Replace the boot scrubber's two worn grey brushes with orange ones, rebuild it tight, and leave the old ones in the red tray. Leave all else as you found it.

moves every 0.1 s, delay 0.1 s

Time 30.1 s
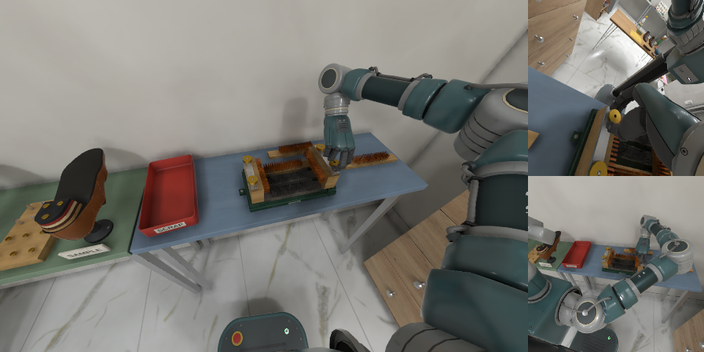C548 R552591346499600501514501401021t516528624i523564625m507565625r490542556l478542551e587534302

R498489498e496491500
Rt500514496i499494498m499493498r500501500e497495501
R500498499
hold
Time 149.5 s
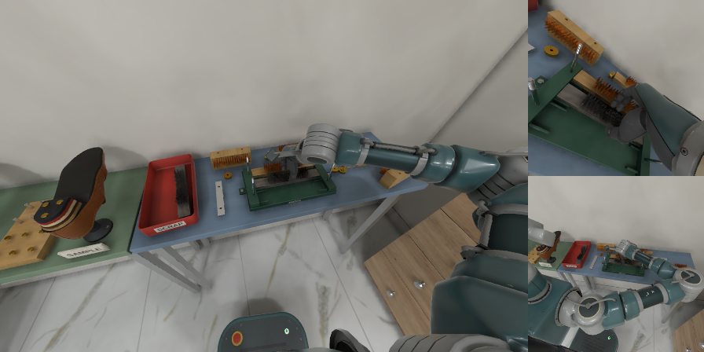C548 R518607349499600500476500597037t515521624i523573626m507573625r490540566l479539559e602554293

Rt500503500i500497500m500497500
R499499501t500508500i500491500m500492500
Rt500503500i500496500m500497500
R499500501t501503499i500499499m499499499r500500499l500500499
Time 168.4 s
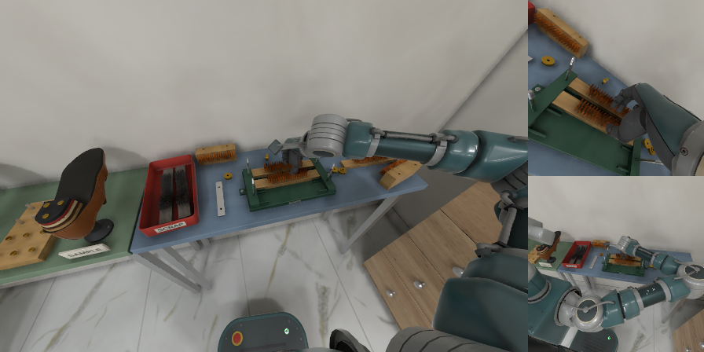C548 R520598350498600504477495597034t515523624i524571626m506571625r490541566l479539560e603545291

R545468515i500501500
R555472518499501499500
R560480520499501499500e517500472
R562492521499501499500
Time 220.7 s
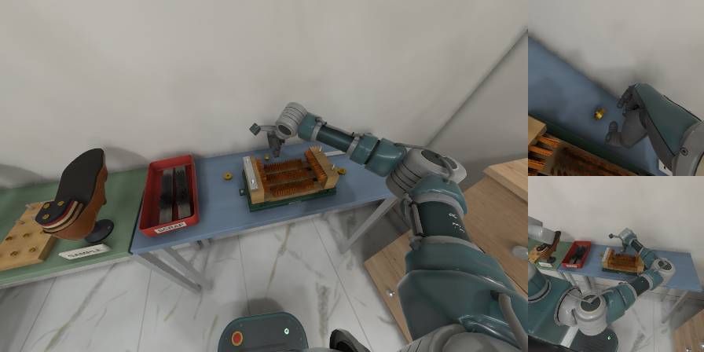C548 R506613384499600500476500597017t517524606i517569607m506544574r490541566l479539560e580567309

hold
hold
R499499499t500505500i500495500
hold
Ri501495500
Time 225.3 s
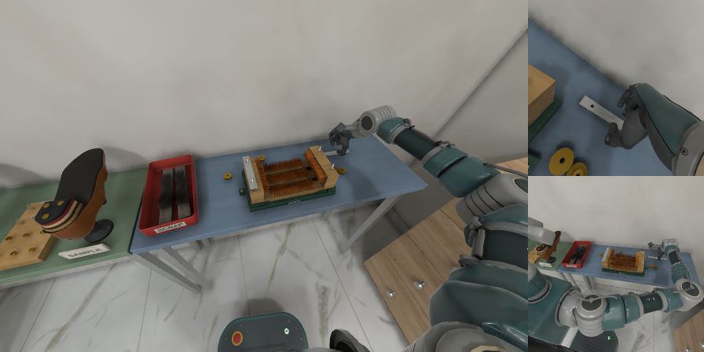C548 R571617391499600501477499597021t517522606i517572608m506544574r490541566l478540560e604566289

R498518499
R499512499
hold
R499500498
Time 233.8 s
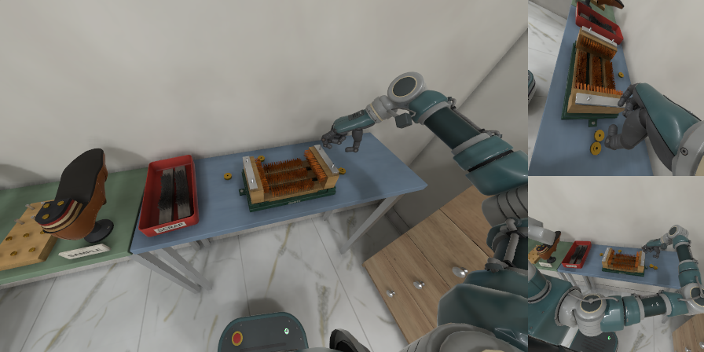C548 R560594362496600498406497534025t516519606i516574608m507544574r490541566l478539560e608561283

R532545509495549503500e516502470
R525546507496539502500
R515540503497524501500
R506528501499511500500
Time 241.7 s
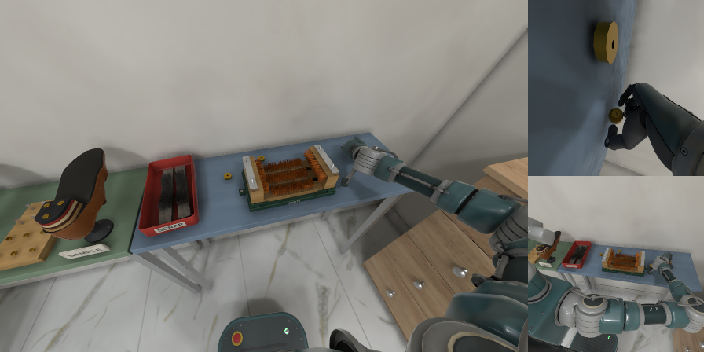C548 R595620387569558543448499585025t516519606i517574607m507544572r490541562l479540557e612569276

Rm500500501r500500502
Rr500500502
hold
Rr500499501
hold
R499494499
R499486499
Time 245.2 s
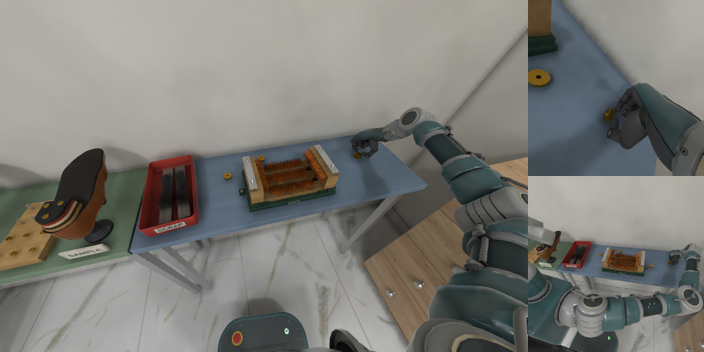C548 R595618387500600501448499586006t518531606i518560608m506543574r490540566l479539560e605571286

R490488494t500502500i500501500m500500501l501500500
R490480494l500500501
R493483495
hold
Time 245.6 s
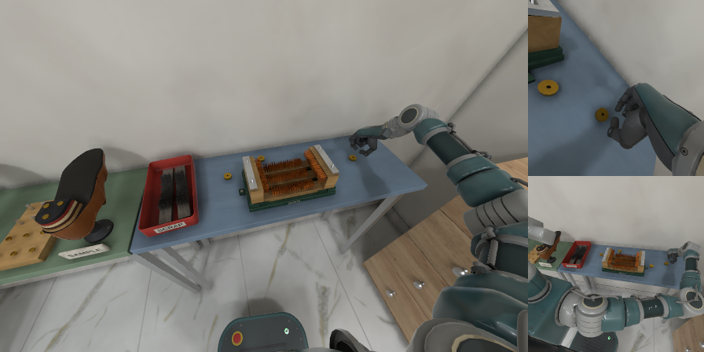C548 R591613385500600502449499586003t518533606i518560608m506543575r490541566l479539560e607570283

hold
hold
hold
Rt500496504i499505506m500501503
Rt500488513i498518515m499505522
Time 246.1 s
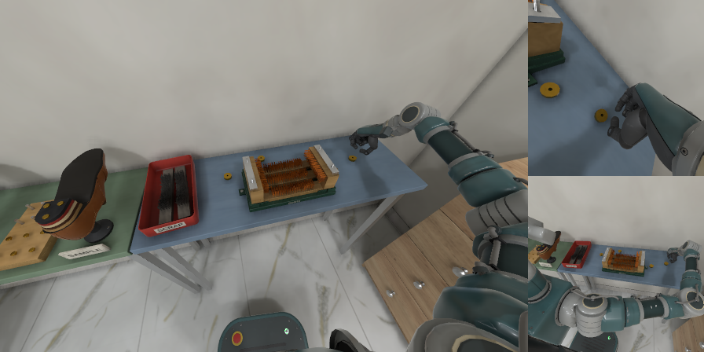C548 R591613385499600501449499586003t518534606i518561608m506543575r490541566l479539560e607569283

R499499499t501468518i500533517m498528544
Rt498465513i503534509m499551543
Rt498472504i503523501m501551526
Rt498484499i506511499m502532507
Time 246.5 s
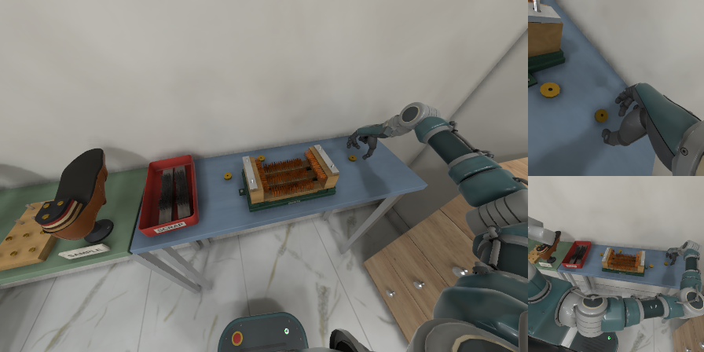C548 R591613385499600501449499586062t518505625i518594626m504569619r490541566l479539560e607569283

Rt499492498i504505499m502515500
Rm501509500
Rm500506500
hold
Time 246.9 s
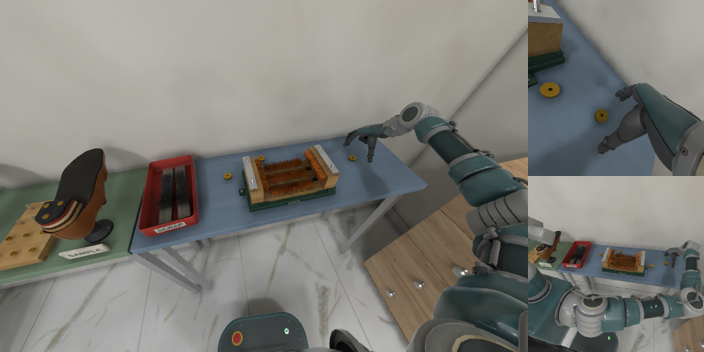C548 R591613385499600501448499586096t516489623i523605625m507604626r490541566l479539560e607569283

R498499498t500506501i501497501m500498499
R492500494t500512501i501491501m500492499
R487501490t500516501i500489501m500489500
R489501491t500513500i500488500m500487500
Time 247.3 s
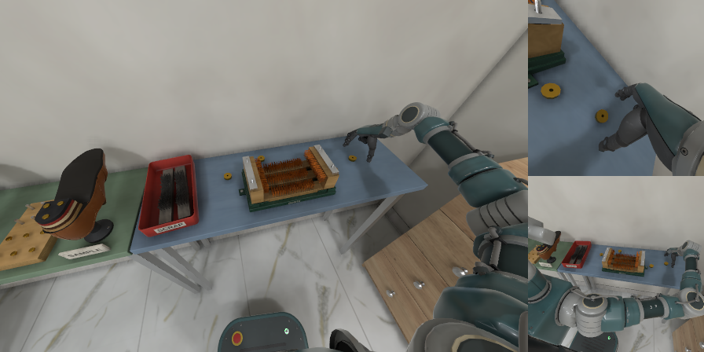C548 R590613384499600501449499586092t515495624i524601626m506603625r490541566l479539560e608569282

Rt500513500i500489500m500487500
R499499499499500500500t500514500i500489500m500488500
Rt500509500i500489500m500488500
R499499499t500506500i500489500m500488500
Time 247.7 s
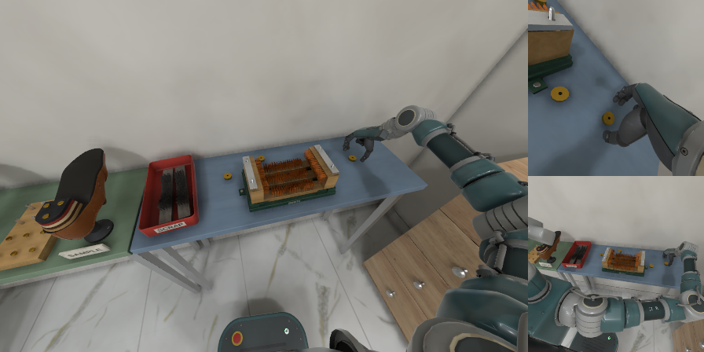C548 R587613382500600501449499586059t515512624i524586626m506586625r490541566l479539560e609569281

Ri500490500m500489500
Rt500502500i500494500m500495500
Rt500503500m500497500
Rt500499500i500499500m500499500
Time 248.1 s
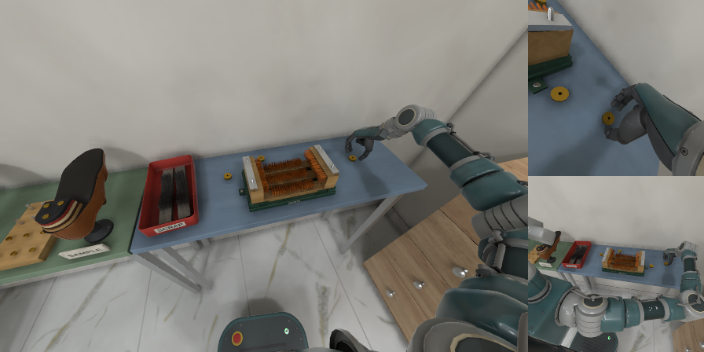C548 R587613382499600500449499586040t515518624i524573626m506573625r490541566l479539560e609569281

Rt500503499i500497499m500497499r500500499l500500499
Rt499500500i500499500m500499500r500499500
Rt500505500i500498500m500498500r500500499
Rt500501500i500501500m500501500r500500501l501500500
R499500499t500501500m500501500
R499504499
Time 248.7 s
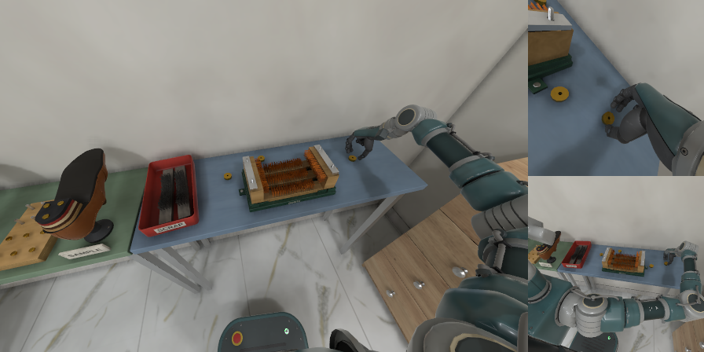C548 R587613382500600500449499586034t515522624i524571625m506571625r490540565l479539559e609569281

R499509499
R499512499
R499512499501500500500
hold
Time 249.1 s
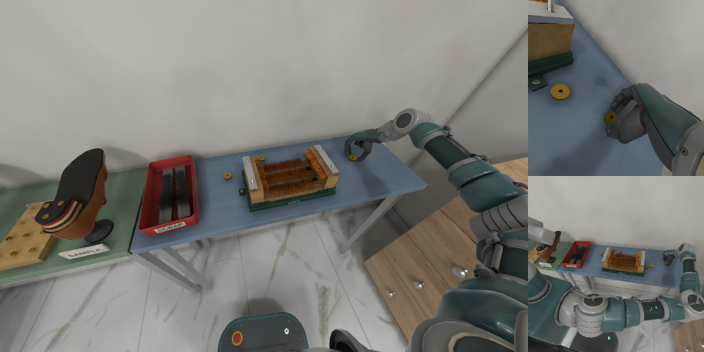C548 R587617382499600500448499586035t515522624i524572625m506572625r490540566l479539559e608571281

R500502498
hold
R499499499
hold
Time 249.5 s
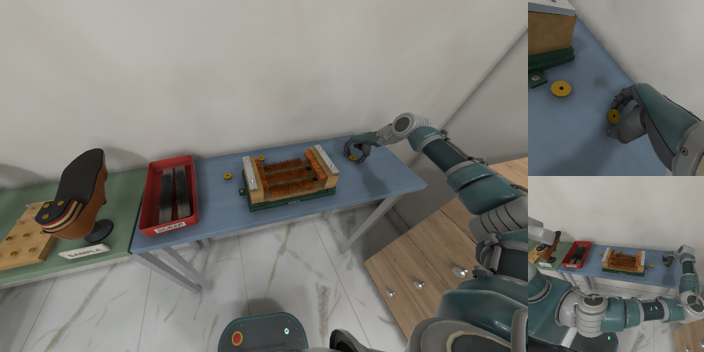C548 R588619382499600501448499586035t515521624i524572625m506572625r490540566l479539559e609571280

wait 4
Rt500505500i500495500m500495500
Rt500511500i500489500m500489500
Rt500503500i500497500m500497500
Rt500504499i500499499m500499499r500500499
R499499499t501510497i499498499m500498498r500500497l500500498
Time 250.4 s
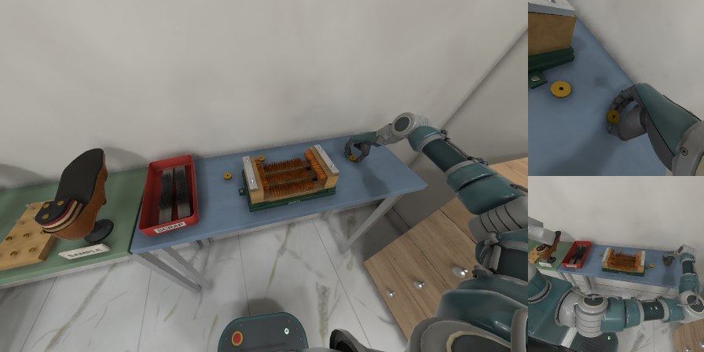C548 R587619382499600501448499586024t515526625i524565626m506566626r490540566l479539559e609571280

Rt501513497i499495499m500495498
Rm500494498r500500497l501500497
Rt500511497i499493498m500493498r500500497
Rt500511497m500492498l501500498
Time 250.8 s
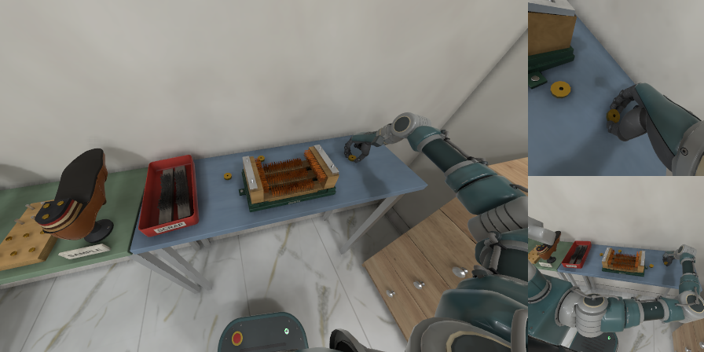C548 R587619382499600501448499586022t516529624i524566625m506567625r490540563l479539557e609571280

Rr500500497l500500498
Rt500507498i500496499m500495498l500500498
Rt500508498r499500497l500500498
R498493499500499500500r499501497l500501498
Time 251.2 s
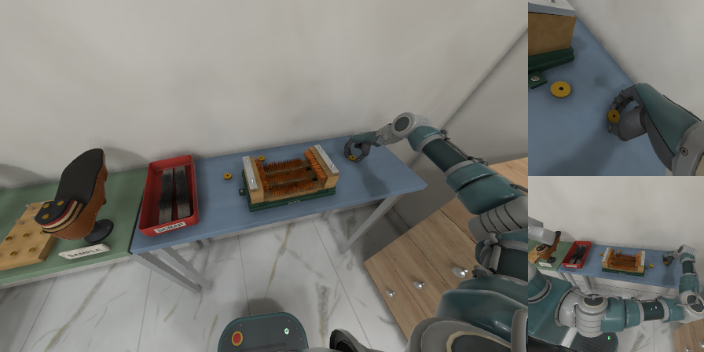C548 R587619382499600501448499586022t515529624i524565625m507566625r491540560l479539554e609571280

R497482498500497500500m499496499l500501498
R491471497500488500500e497491507
R483464493500474500500e492490516
R474462491500460500500r500501499l500501499e483492527
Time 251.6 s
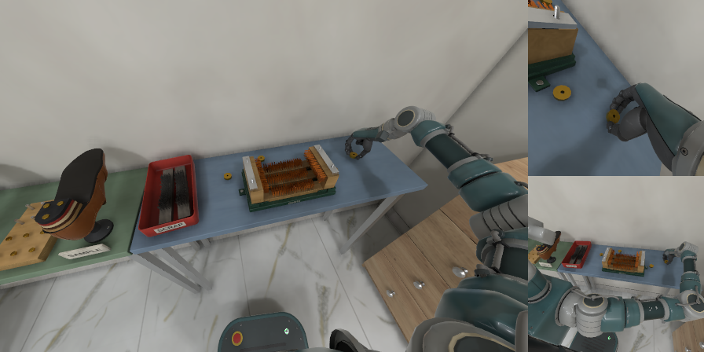C548 R586612382499600501443499582023t515528624i524565625m506566625r490541557l479540552e608569281

R469464490500452500500t500510498i499496499m500494498e475491534
R466468490500448500500t501511497i499495499r500502499
R465471489500447500500t501512497i499494499m500493498
R465474488500447500500
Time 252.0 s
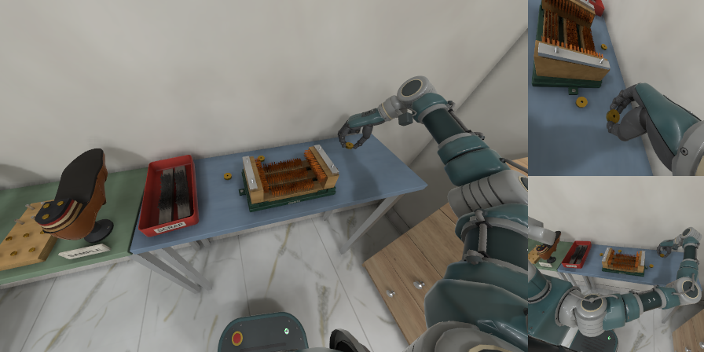C548 R575598378500600501405499532022t515529624i524565625m506566625r490542556l478541551e600565293

R466476487499447499500t501513497
R470481489499454499500e456478531
R476487492499466500500e469475521
R483492493499476500500
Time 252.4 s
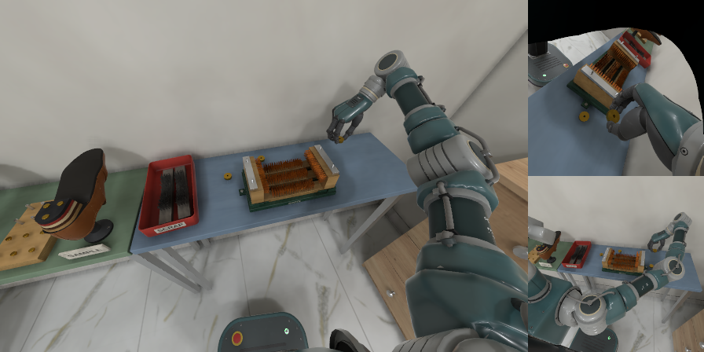C548 R562589374499600502408500461022t515529624i524565625m506566625r490543556l478541551e583558307

R487493493500479500500e483471508
R486494494500480500500e481467506
R486494494500480500500e476466509
R486496494500479499500e472471508
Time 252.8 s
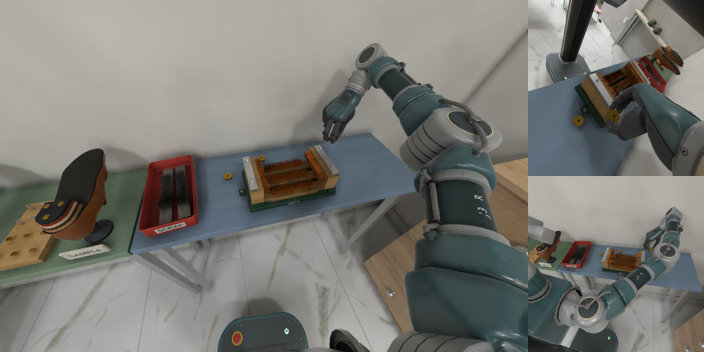C548 R556586372499600501426500433022t515529624i524565625m506566625r490543556l478541551e576546311

R486497493500478499500e470474508
R486498493499477500500e466479507
R486499493499478500500e467483506
R488506494500481500500e478493505
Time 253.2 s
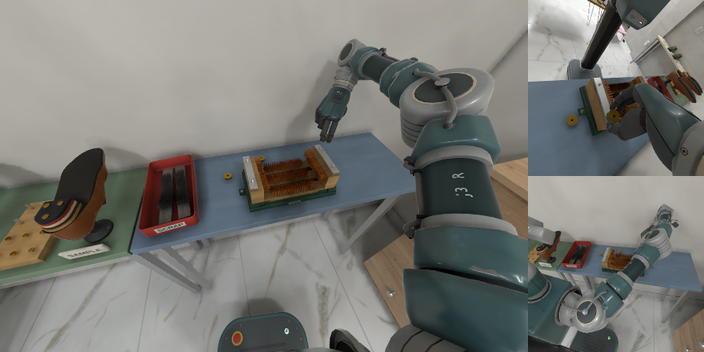C548 R550584370499600501450500413022t515529624i524565625m506566625r490543556l478541551e565533313

R491513494500485499500e489503504
R496511496e496508503
R498504497500497500500
Rt500512496i499494498m500492497
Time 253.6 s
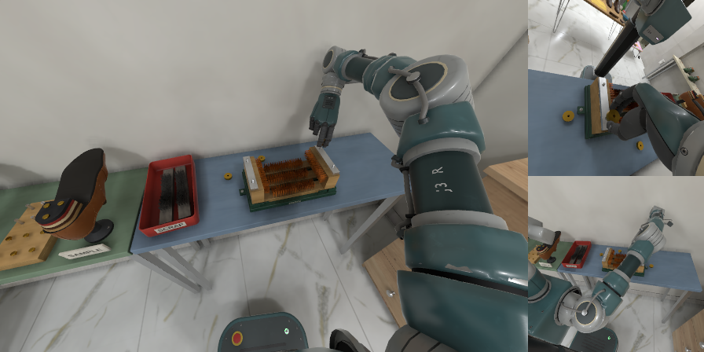C548 R546588369499600501470501405022t515529624i524565625m506566625r490543556l478541551e560531314

hold
hold
hold
R499500498
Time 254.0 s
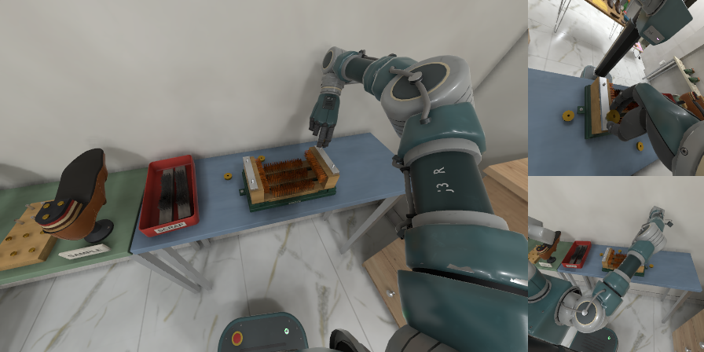C548 R546588369499600501470501405022t515529624i524565625m506566625r490543556l478541551e560531314

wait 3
R500500497
R500501496
R499504496
R499506497e503509502
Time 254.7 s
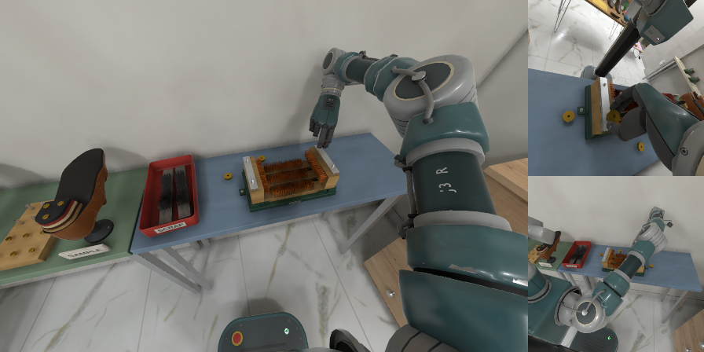C548 R547589368499600501470501405022t515529624i524565625m506566625r490543556l478541551e561531314

R499507498e503512503
R499506498e503511502
R499505498e501509502
R499504498e500508502
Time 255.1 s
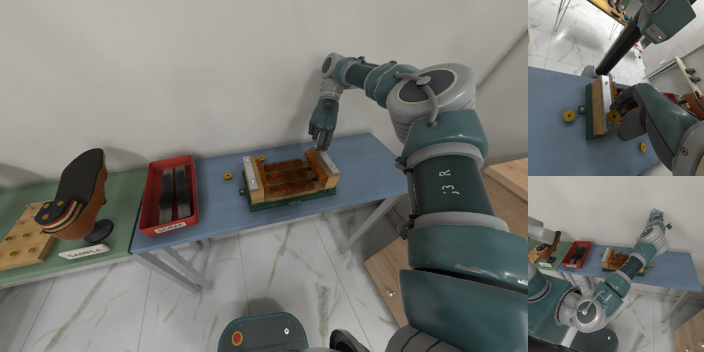C548 R546592368499600501470501405022t515528624i524564625m506566625r490543556l478541551e563533314

hold
hold
R499500498500505499500t500516496i499495499
R498500498500511499500t501518495i499494498e508509500
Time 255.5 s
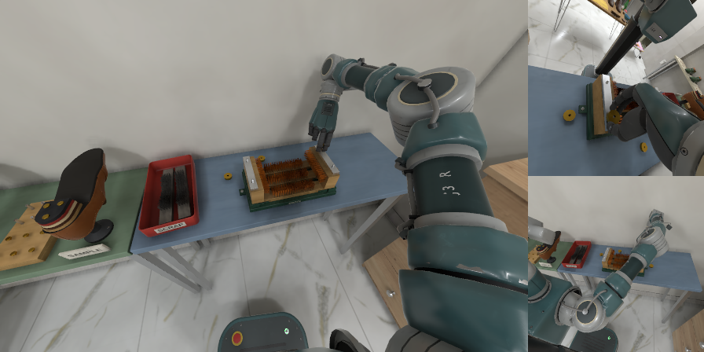C548 R547592368499600501470501405021t515528624i524564624m506565625r490543556l478541551e563534314

R498500498500521500500m500492497e520513496
R499500498500530501500
R499500498500541500500e540510483
R498500498500550500500
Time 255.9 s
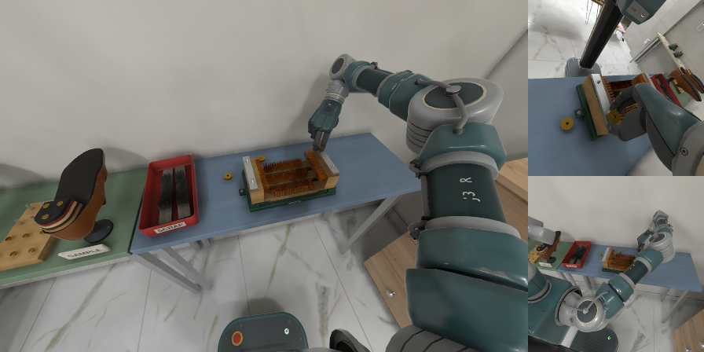C548 R546592368500600501440500420021t514528624i524563624m506565625r490543556l478541551e571537312

R499500498500554500500e553509469
R499499498501554500500
R499500499501554500500
R498499499501551501500e536495465
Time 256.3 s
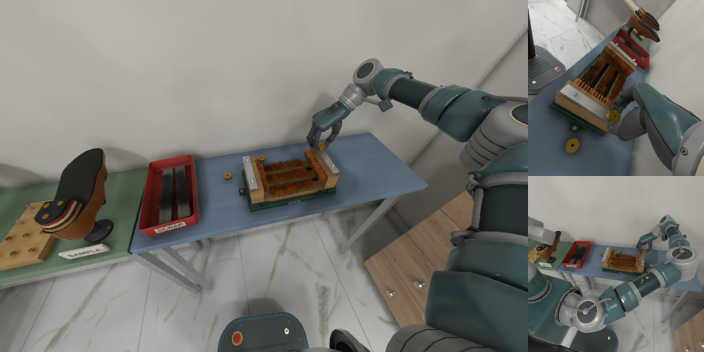C548 R546592368500600501401500483021t514528624i524563624m506566625r490543556l478541551e591539300

R498499498500533501500
R498500498500513501500
R499500499t504517495
R499499499501500500500
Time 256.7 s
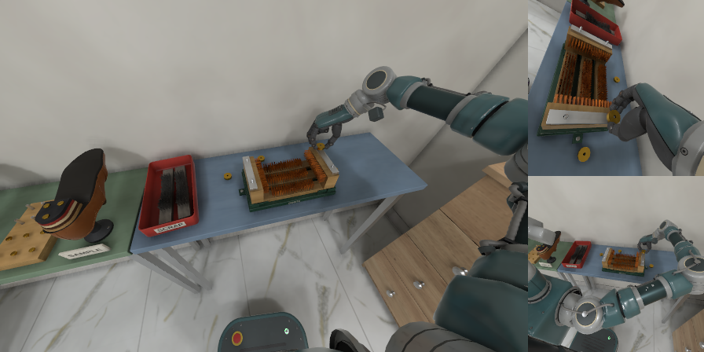C548 R546592368499600500403499523021t513529624i524563624m506566625r490543556l478541551e601538291

hold
hold
R499501499500495500500t503513497i499496499m500493498
R499502499500488500500t501505499i500498500m500498499
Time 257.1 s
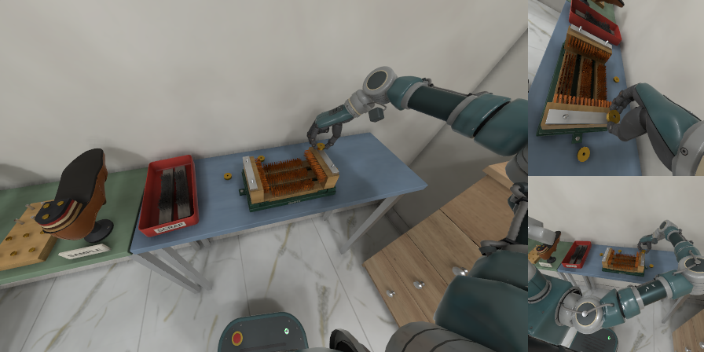C548 R546592368499600501402499522021t514529624i524564624m506566625r490543556l478541551e601538290

R499502499500472499500t500499500i500501500m500501500
R499502499500460499500t499499500i500501500m500502500e470506531
R499502499500469500500t499498500i500502500m500502500
R499500499500486500500t499498500i500502500m500503500
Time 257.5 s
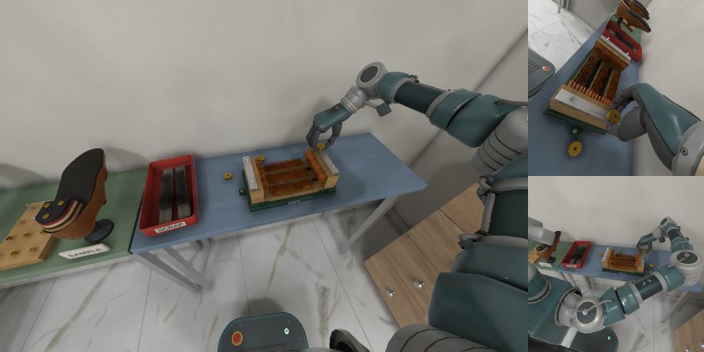C548 R546593368499600501402500482025t516526624i524565625m506567625r490543556l478541551e595540298

Ri500502500m500502500
Rt499499500i500501500
R497499497500500499500
R491500490501500493500i500501500r500499502l500499501
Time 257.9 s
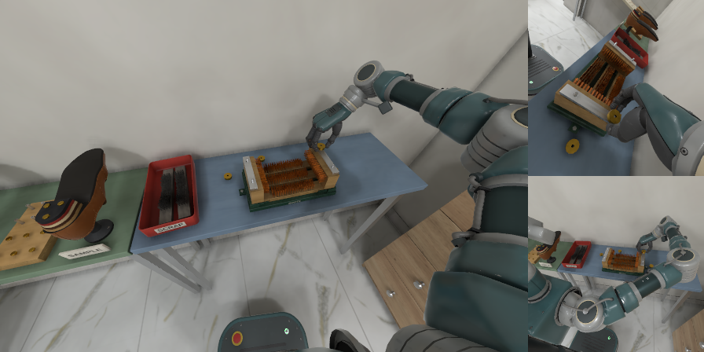C548 R546593368500600501403500476029t514524624i524567625m506569625r490543556l478541551e592540300

R485501482503500488500t500499500r500498503l501498502
R480500482503500489500i500501500l501498502
R478500489502500494500t501505499r500500502l500500502e495491502
R479500502t500507499l500500501
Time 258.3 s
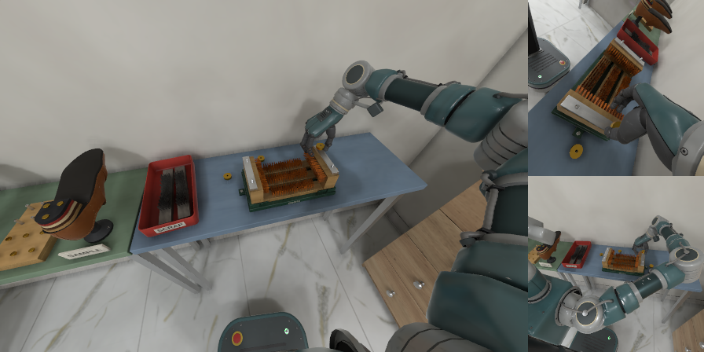C548 R541594363513599504404513476036t515518625i524568625m506569625r490541559l479539553e593537298

R482499512t498508498r500500501l500500501
R491499519t495507498l500500501
R501500521t491503499
R512501516t493499500
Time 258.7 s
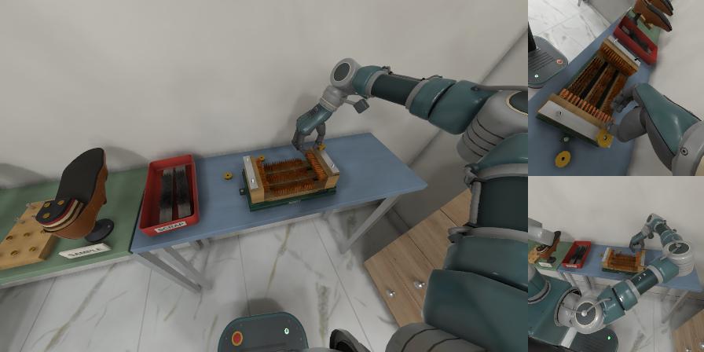C548 R536593368514599504404514476025t518529622i524568625m506569625r490541560l478540554e588535302

R519501507t495496501
R519499495t500495501i500501500m500501500r500500501l501500501
R516499486t502493502
R507499479t505493502r500500501e515496488
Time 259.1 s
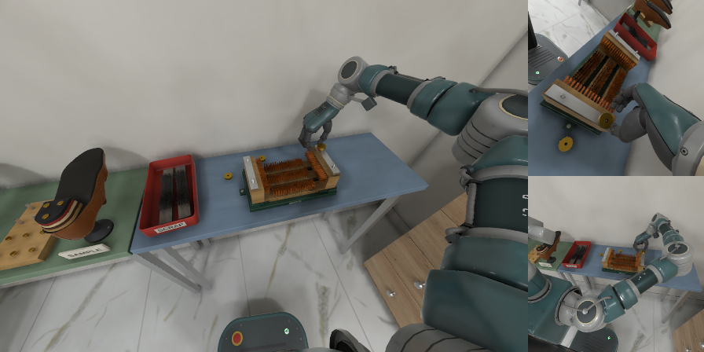C548 R543593370513599505404514476028t507527623i524569625m506570625r490541561l478540555e588537302

R497498476t509496502
R486498481t510501501
R480499490t508505500
R479500502t504506499
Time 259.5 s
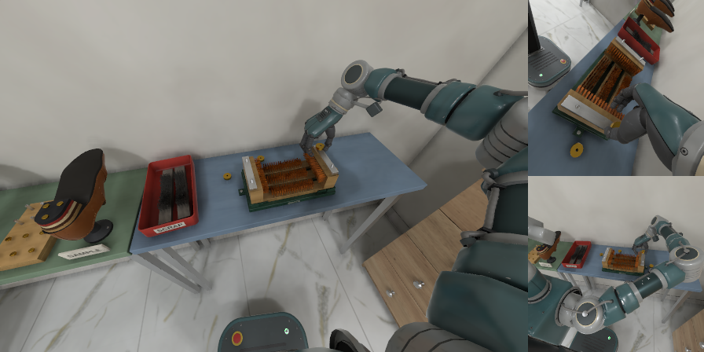C548 R541593363513599504404514476037t517518625i524569625m506570625r490541561l479540556e593536298

R483500511t500506499
R492500518t496505499
R502500520t493502500
R512500516t491499500
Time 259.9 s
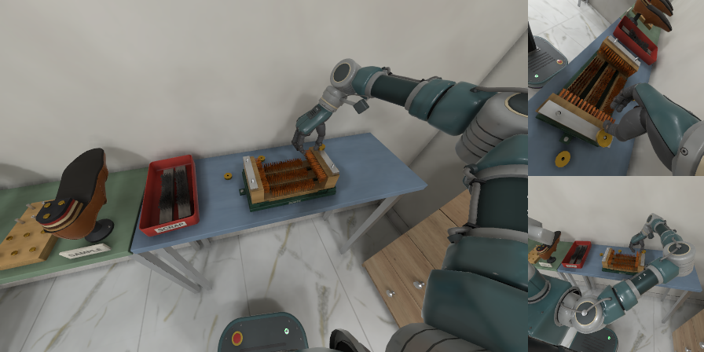C548 R536593368513599504404514476026t522529623i524569625m506570625r490541561l479540556e589536302

R520500508t492495501e499501501
R521500496t495492501
R518500486t498490502
R509500479t502491502
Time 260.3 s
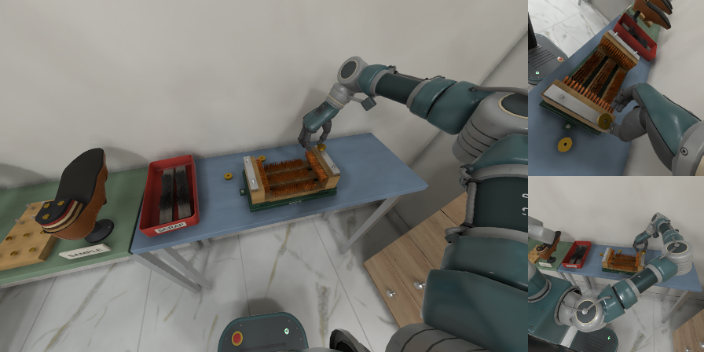C548 R542593370513599505404514476028t508527623i524569625m506570625r490541561l479540556e588536302

R499499476t507495501
R488499481t509500501
R480498490t508505500
R479499502t505508499
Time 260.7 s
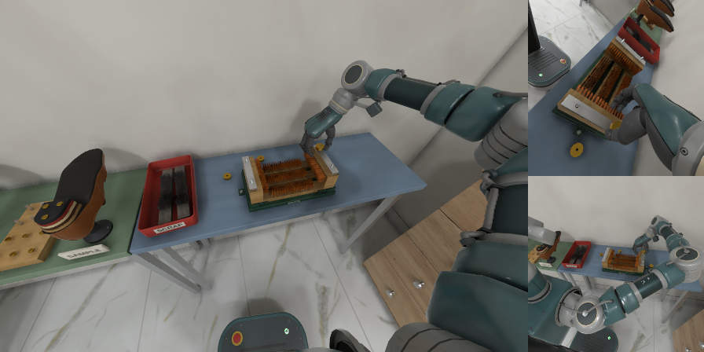C548 R541594363513599504404514476041t514514625i524569625m506570625r490541561l479540556e593536298

R482500511t502510499e483497513
R491499518t496510499
R500500521t493509499
R511501518t490503500
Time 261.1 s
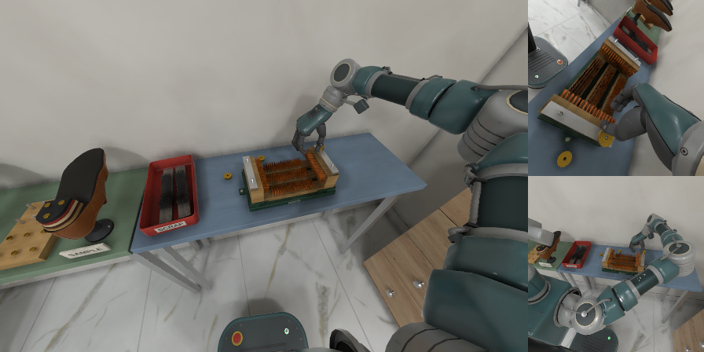C548 R536593368514599504404514477027t526528623i524569625m506570625r490541561l479540556e588535303

R519501508t488497500
R522500495t489493501
R520500486t493489502
R510499479t499488502
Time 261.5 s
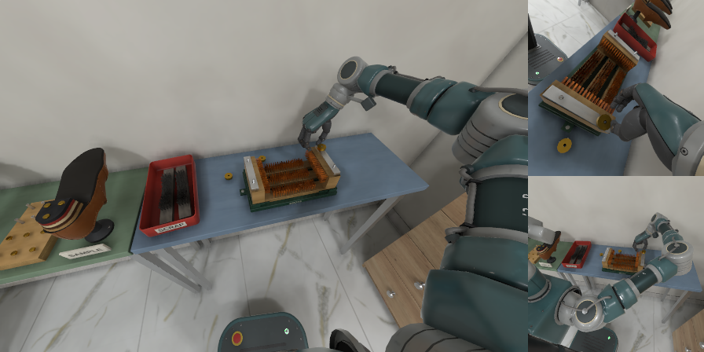C548 R542593370513599505404514476023t507532622i524569625m506570625r490541561l479540556e588537302

R500499476t507490502
R488499480t512497502e506496494
R480499489t512504501
R478499501t509508500
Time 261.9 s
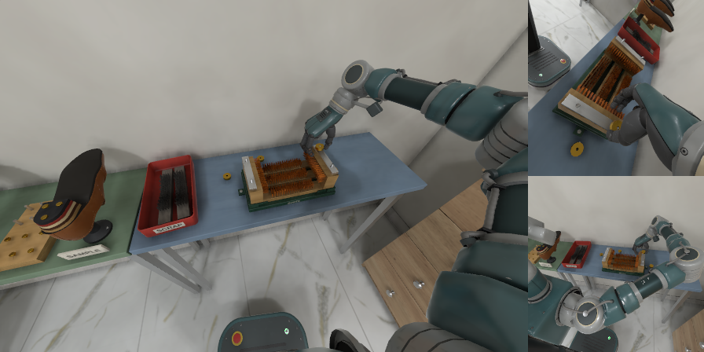C548 R541593363513599504404514476042t511513625i524569625m506570625r490541561l479540556e593536298

R481500511t504512499
R490500518t498513499
R500500521t494511499
R512501518t491504500
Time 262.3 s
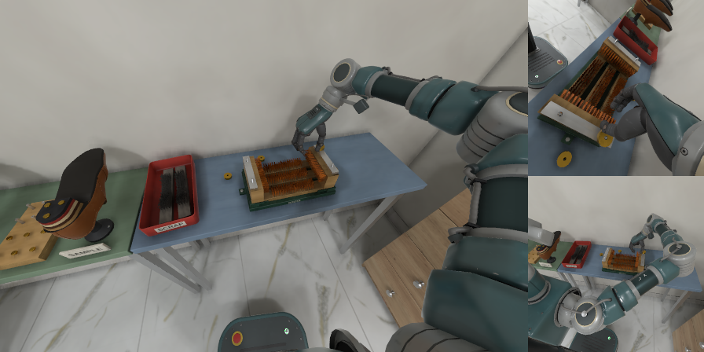C548 R536593368514599504404514477028t526527624i524569625m506570625r490541561l479540556e588536303

R521500509500500502500t489498500
R527498498499500508500t488493501e512507494
R529496490497500513500t490486502
R522497490498500510500t496481504
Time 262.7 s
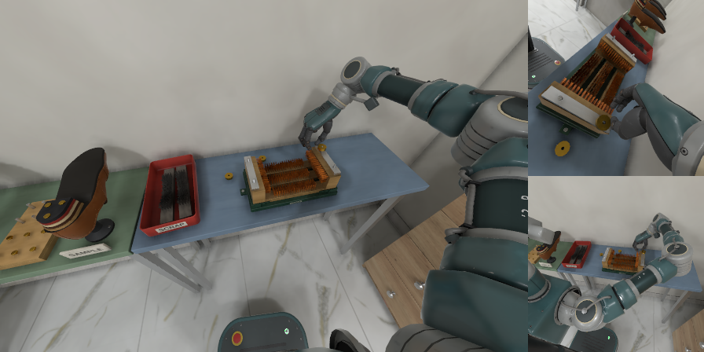C548 R543592370506600503403506476014t510541619i524569625m506570625r490541561l479540556e589538302

Rt503477505
Rt506483503
Rt505497501r500500502l500500501
Rt504504500
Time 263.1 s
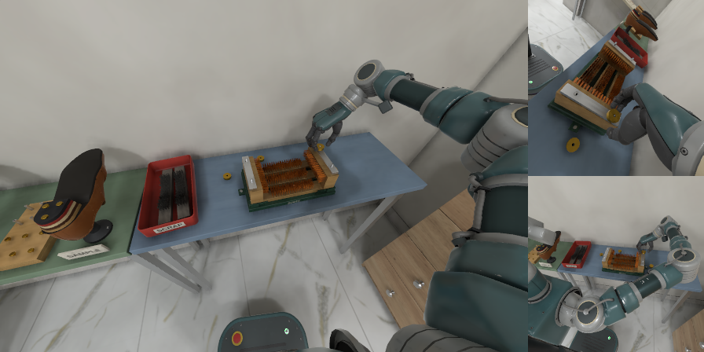C548 R546592368500600501403500476038t511517624i524569625m506571625r490541561l479540556e592540300

Rt503506500i500501501r500500502l500500502
Rr500500502
R499499499499500500500l500500502
Rr500500502
